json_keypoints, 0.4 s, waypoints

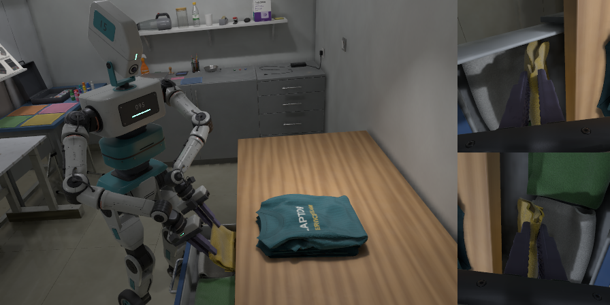R 627 -171 797, 39 41 -83, -71 -44 -55, 11. L 540 -43 797, 52 22 -83, 66 50 55, 12. Base. Camera 1357 -878 1697, -58 68 -44, 79 61 -9
{"right": {"points": [580.5, -219.9, 896.1, 638.4, -164.3, 805.6, 616.5, -177.9, 788.5]}, "left": {"points": [477.5, -68.8, 896.2, 550.6, -34.4, 806.0, 529.1, -50.7, 788.2]}, "base": [0.0, 0.0, 0.000]}

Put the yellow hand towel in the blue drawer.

{"right": {"points": [567.3, -230.8, 900.9, 612.2, -182.5, 799.8, 592.3, -195.4, 788.2]}, "left": {"points": [462.2, -77.9, 899.4, 523.5, -53.4, 798.3, 504.4, -67.7, 786.7]}, "base": [-0.1, 0.0, 0.000]}
